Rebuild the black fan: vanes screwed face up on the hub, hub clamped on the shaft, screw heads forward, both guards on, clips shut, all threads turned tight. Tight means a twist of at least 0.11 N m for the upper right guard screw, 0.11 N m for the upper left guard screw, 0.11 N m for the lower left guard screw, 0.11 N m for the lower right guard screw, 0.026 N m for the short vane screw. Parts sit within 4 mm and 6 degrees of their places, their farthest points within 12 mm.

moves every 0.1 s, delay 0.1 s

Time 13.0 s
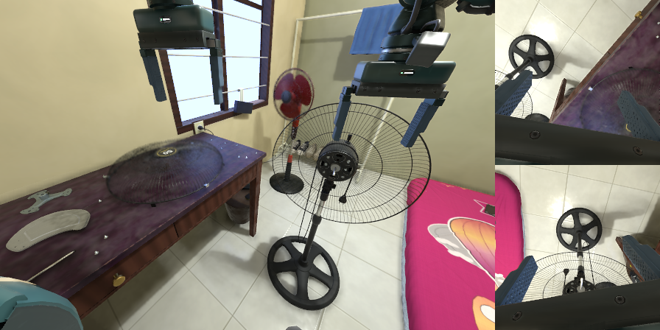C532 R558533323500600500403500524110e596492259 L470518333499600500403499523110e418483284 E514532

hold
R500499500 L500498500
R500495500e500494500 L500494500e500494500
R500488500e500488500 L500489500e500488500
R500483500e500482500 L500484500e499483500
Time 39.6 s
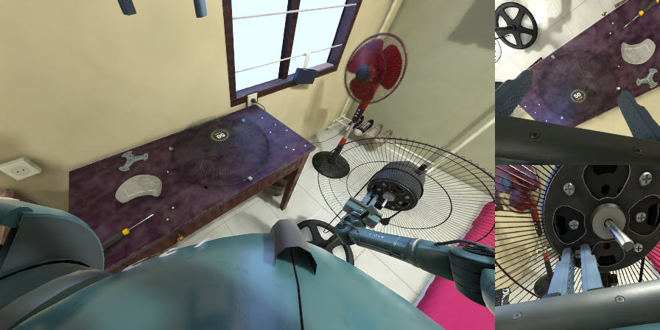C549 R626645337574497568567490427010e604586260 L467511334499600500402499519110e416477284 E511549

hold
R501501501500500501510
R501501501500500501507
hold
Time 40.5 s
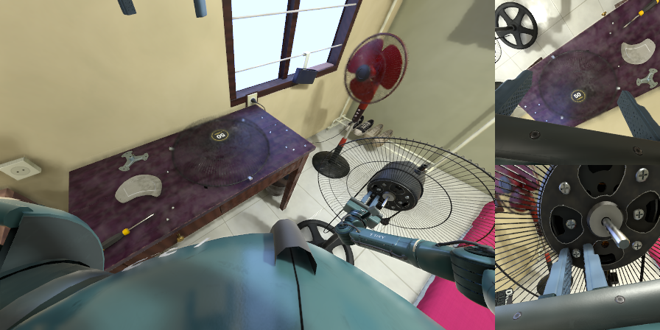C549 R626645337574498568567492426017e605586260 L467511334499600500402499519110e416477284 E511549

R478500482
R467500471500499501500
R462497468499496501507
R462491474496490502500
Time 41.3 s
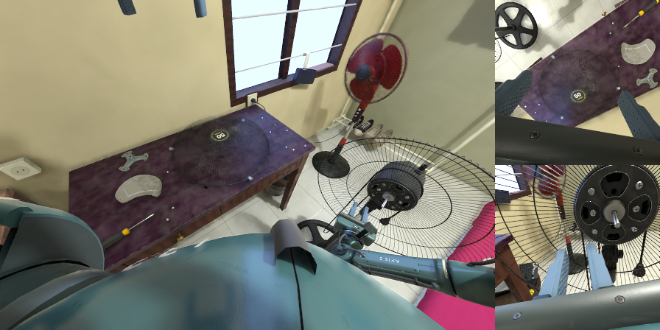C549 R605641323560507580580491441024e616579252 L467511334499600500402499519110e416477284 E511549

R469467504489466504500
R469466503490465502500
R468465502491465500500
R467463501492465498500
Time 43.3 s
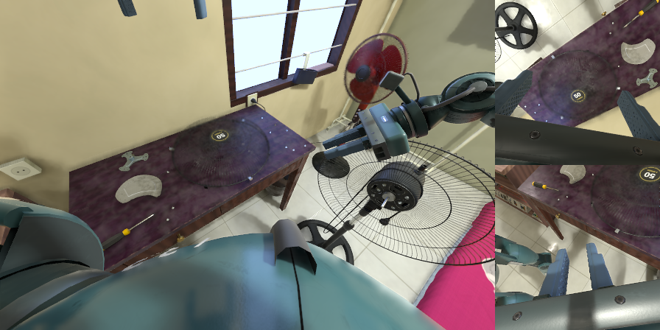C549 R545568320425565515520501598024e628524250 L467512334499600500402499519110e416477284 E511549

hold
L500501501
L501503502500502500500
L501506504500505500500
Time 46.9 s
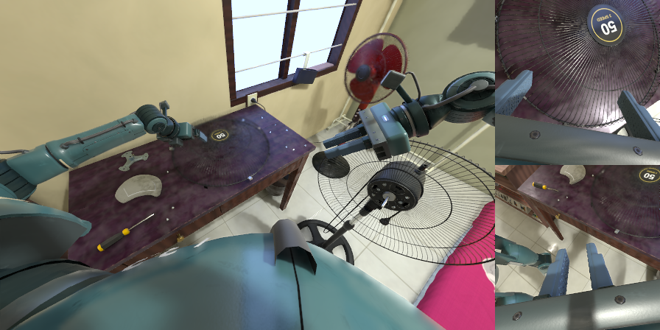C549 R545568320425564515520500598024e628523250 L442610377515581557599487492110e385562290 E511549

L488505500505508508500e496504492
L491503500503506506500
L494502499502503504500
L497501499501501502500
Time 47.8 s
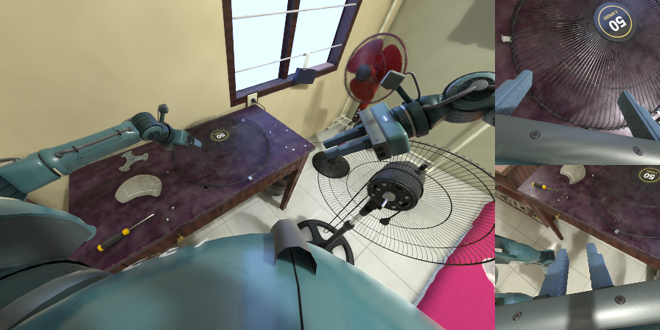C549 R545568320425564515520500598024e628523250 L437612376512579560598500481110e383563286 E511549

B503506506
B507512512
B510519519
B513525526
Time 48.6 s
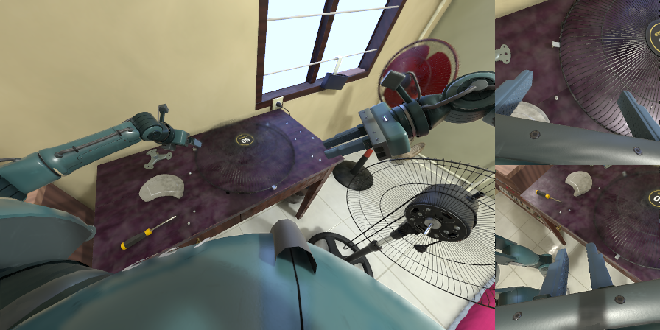C549 R545568320425564515520500598024e630523247 L437612376512579560598500481110e385563286 E511549

B519536537
B518535536
B516532533
B514528529
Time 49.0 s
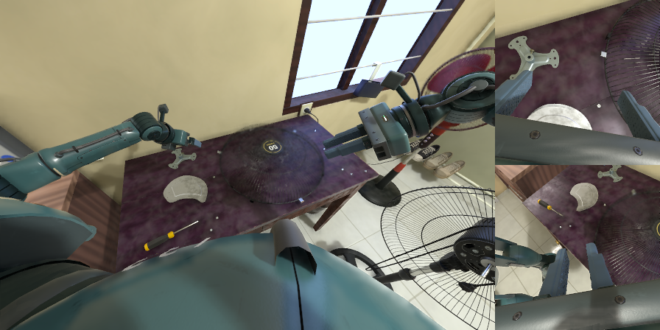C549 R545568320425564515520500598024e628523250 L437612376512579560598500481110e383563285 E511549

B512523524
B510517518
B506510512
R501500499 B502504505
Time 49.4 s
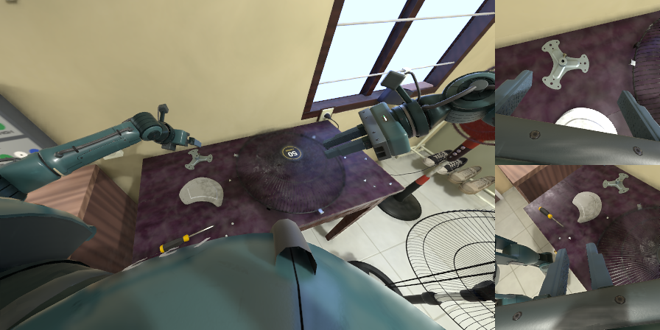C549 R545568320425564515520500598024e629523249 L437612376512579560598500480110e384563285 E512549

hold
hold
hold
hold
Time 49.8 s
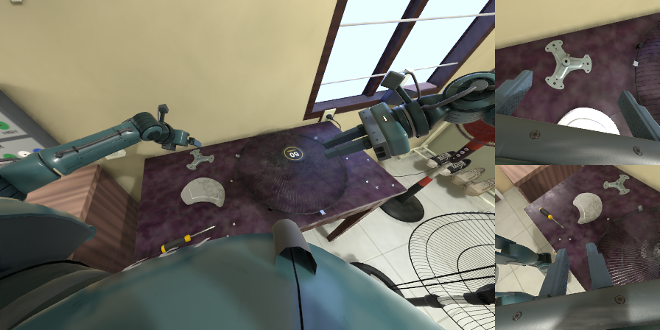C549 R545568320425564515520500598024e628523250 L437612376512579560598500481110e383563286 E511549

hold
hold
L499510507500500500460
L497521514500499500460
L496533521499497500460
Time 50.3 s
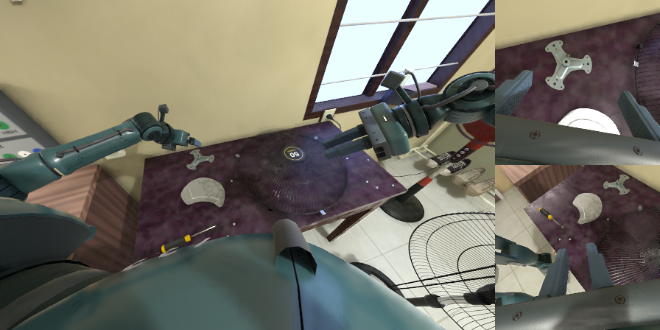C549 R545568320425564515520500598024e628523250 L437613378512579560598500481109e384564286 E511549

L495539526498496500460
L495543529498495501460
L494542530498495501460
L494542529499495501465
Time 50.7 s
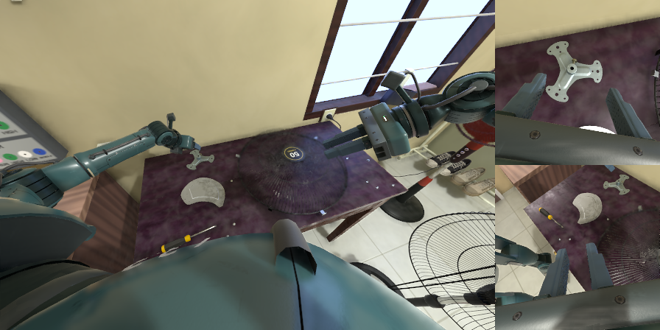C549 R545568320425564515520500598024e628523250 L435628388509580559599500486073e392572292 E511549

L494541529499495500500
L496534525499496500500
L497524519499497501500
L498513510
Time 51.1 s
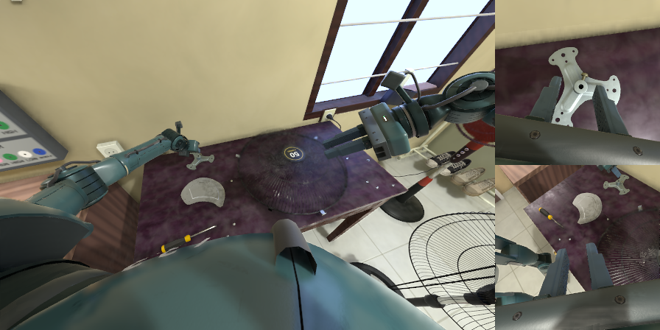C549 R545568320425564515520500598024e628523250 L433643399505582558600499492042e407578300 E511549

hold
hold
hold
hold
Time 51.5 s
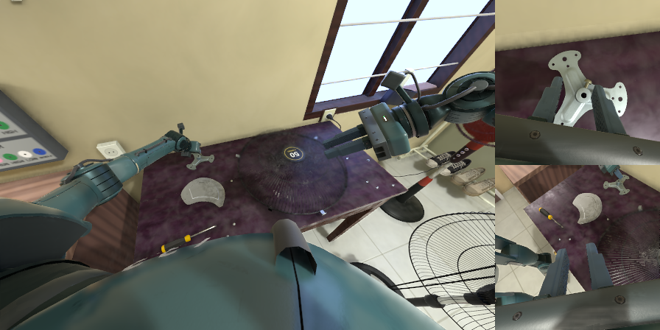C549 R545568320425564515520500598024e628523250 L432648403503582557600500494038e412579303 E511549

L504503501500503500500
L508506501500507500500
L509511501500508500500
L508514501500506500500
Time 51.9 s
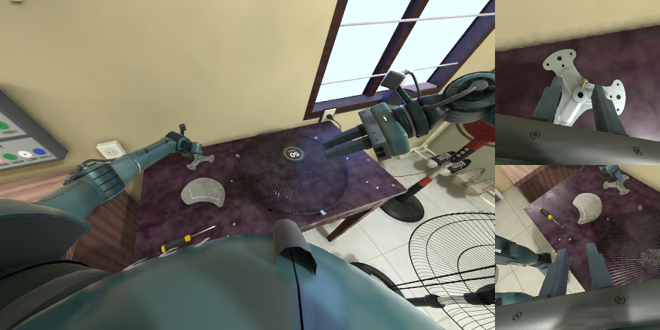C549 R545568320425564515520500598024e628523250 L434650403507582557599500487038e413579303 E511549

L504516500500503500500
L502515500
L500510500
L500504500
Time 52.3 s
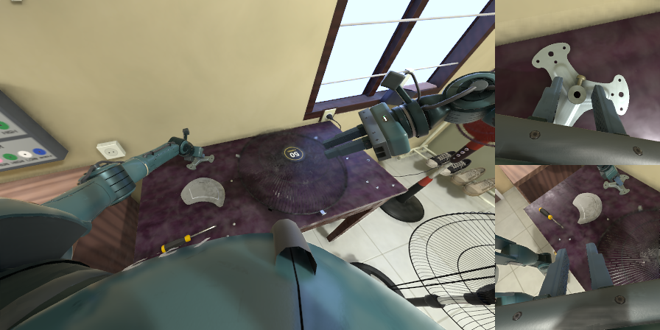C549 R545568320425564515520500598024e628523250 L436656403509582557599500483038e418581304 E511549

hold
hold
L500500500500500500477
hold
hold
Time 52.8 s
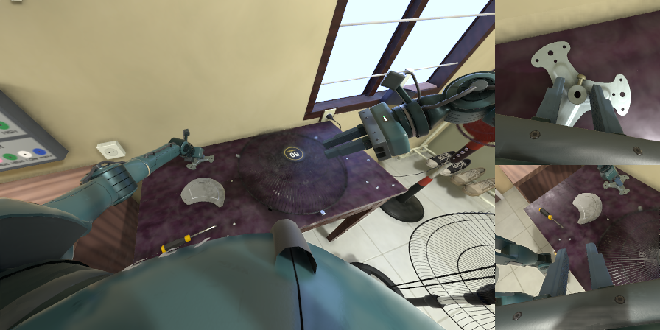C549 R545568320425564515520500598024e628523250 L436657403509582557599500483029e419582304 E511549

hold
hold
hold
hold
L500500500500500500490
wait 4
L500489499e488493499
L499477497500501500500
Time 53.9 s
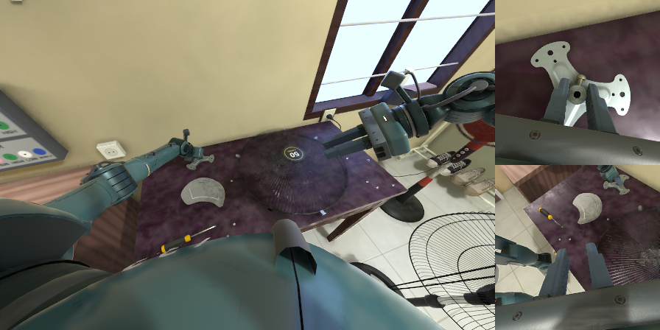C549 R545568320425564515520500598024e628523250 L436657403509582557599500483023e419582304 E511549

L497469491
L497471480500502499500
L495481467500503499500
L492492457500504500500
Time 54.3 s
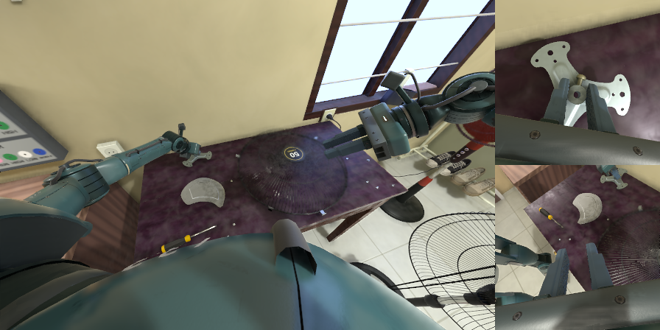C549 R545568320425564515520500598024e628523250 L435645397511582557598500481023e406577300 E511549

L491499452500505500500
L491499451500505500500
L491500450500504500500
L491500450500504500500
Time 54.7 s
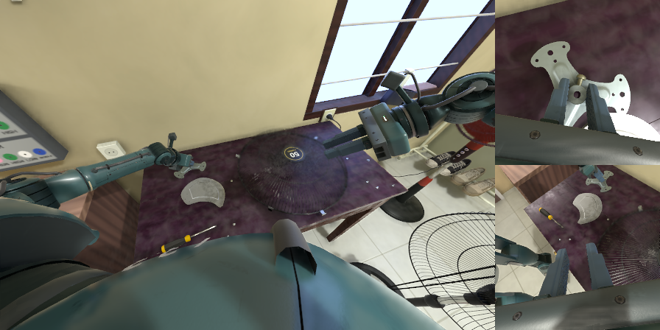C549 R545568320425564515520500598024e628523250 L431644377514582556597501475023e390573288 E511549

L492500450500504499500
L491499451500504499500
L491500451500505500500
L491500451500505500500
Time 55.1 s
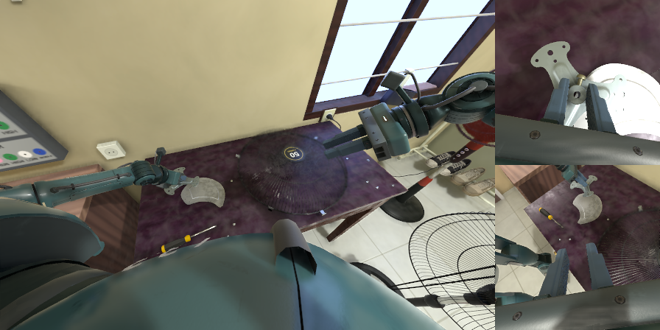C549 R545568320425564515520500598024e628523250 L428644356518582555595500470023e378565275 E511549

L492500450500504500500
L492500451500504500500
L492504453500504500500
L492509457499503500500
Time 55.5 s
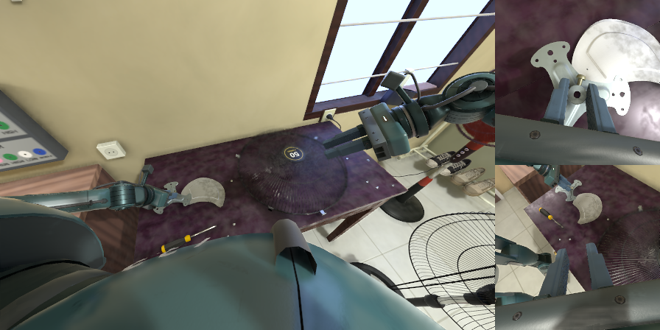C549 R545568320425564515520500598024e628523250 L425644335521581554593500464023e371554266 E511549

L494515468499502500500
L496519481
L498514491
L499505497
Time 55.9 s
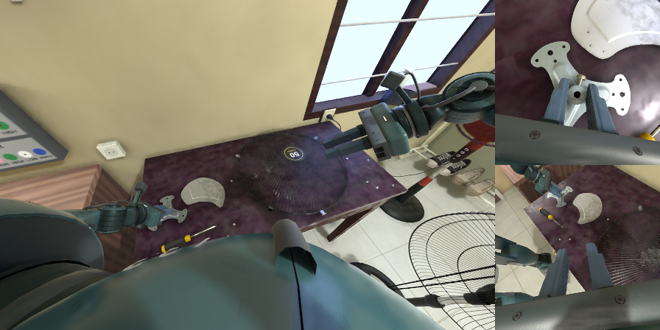C549 R545568320425564515520500598024e628523250 L423651323523582553592499461023e370550263 E511549

hold
hold
L503505498
L505510496
L503509496
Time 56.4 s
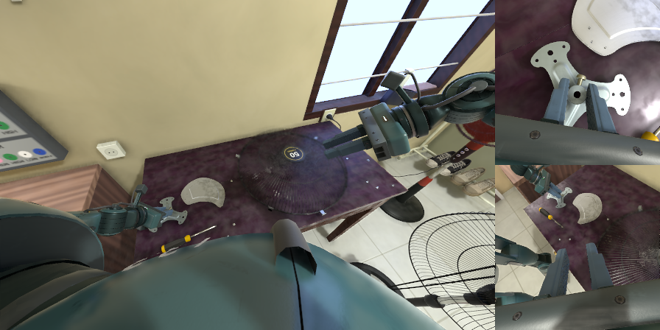C549 R545568320425564515520500598024e628523250 L423652322522582553592500461023e370552263 E511549

hold
hold
hold
L500500501
L500502500
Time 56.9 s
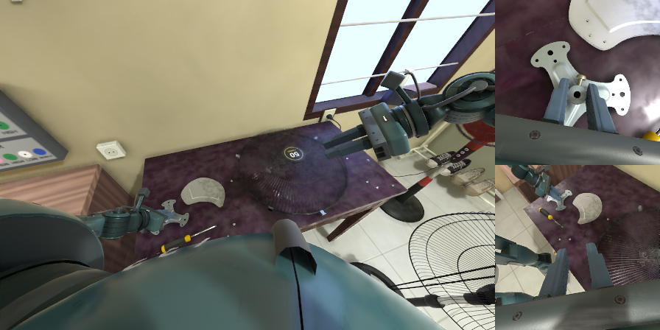C549 R545568320425564515520500598024e628523250 L424654321522582553592500461023e370554263 E511549

L500504500
L500505500
L500505500
L500505500
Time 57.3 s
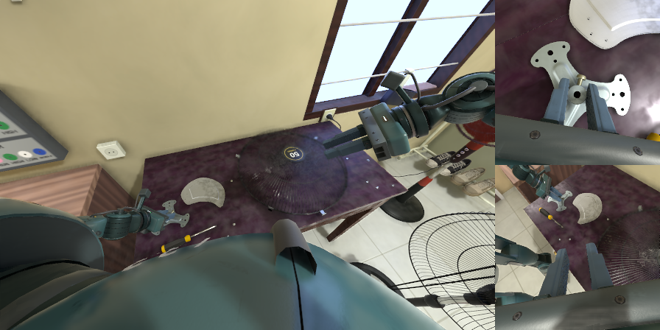C549 R545568320425564515520500598024e628523250 L424656322522582553592500461023e371556263 E511549

L500505499
L500505499
L500500499
hold
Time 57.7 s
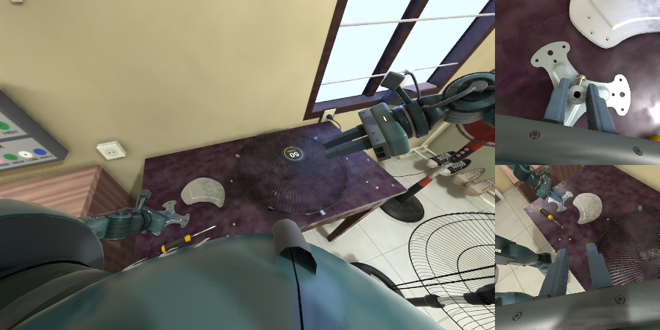C549 R545568320425564515520500598024e628523250 L423657322523582553592500461023e371557263 E511549

hold
hold
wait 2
L500500500500500500513
hold
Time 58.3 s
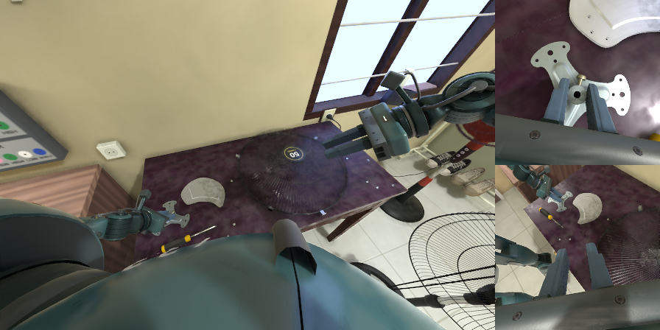C549 R545568320425564515520500598024e628523250 L424657321522582553592500461023e371557263 E511549

hold
hold
hold
hold
L501496500497493497508
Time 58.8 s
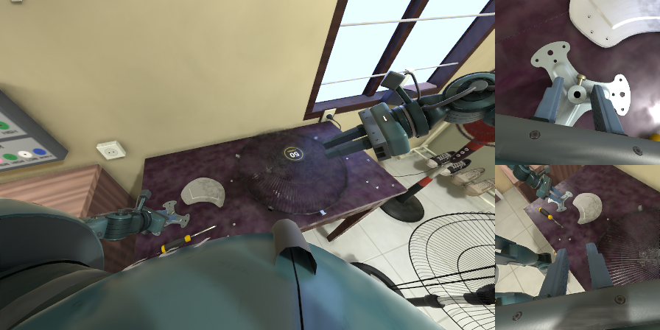C549 R545568320425564515520500598024e628523250 L424657321522582553592500461036e371557263 E511549

L501492500494485493500
L500488501491477489500
L500486501489472486500
L500485502488469485500
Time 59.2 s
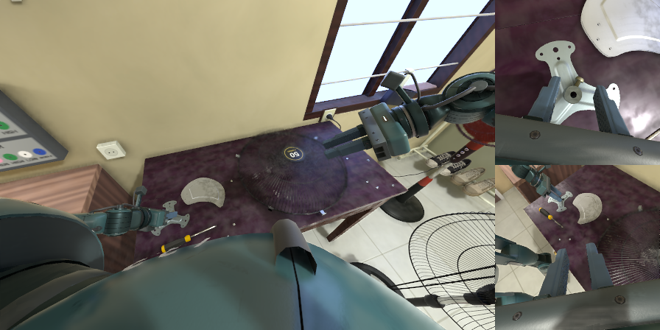C549 R545568320425564515520500598024e628523250 L424653322520584550598485486044e371555263 E511549

L502487504488468485500
L503489507488468485500
L504493508488468486500
L505495511489467488500
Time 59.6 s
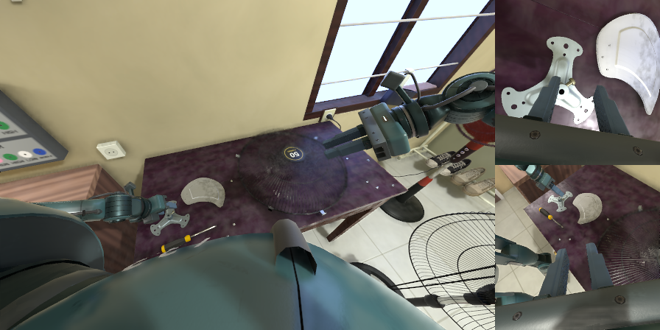C549 R545568320425564515520500598024e628523250 L425648324517589543587466535044e370551264 E511549

L506498513489467489500
L506499514489467489500
L506499514489466489500
L506499514490466490500
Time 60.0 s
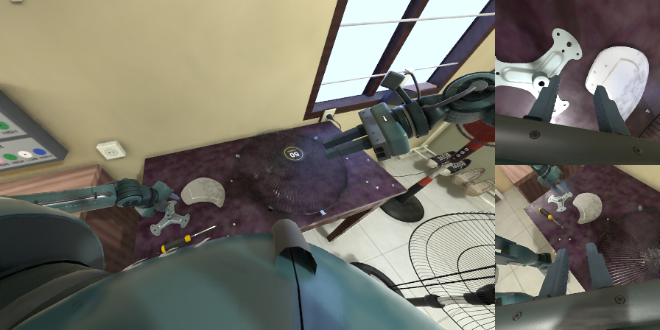C549 R545568320425564515520500598024e628523250 L427647329513593535553463576044e372557266 E511549

L507499515490466491500
L507499514491466492500
L507499514491465492500
L506499515491465493500
